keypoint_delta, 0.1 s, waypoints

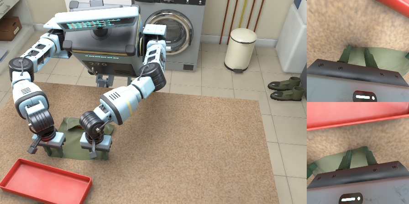R -402 979 681, 0 100 0, -99 0 17, 40. L -216 979 668, 0 100 1, -99 0 15, 40. Base. Camera 995, 0 70 71, 100 -1 0

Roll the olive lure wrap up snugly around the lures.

R500511501500499498500499498 L500511501500500500500499501 B500500500
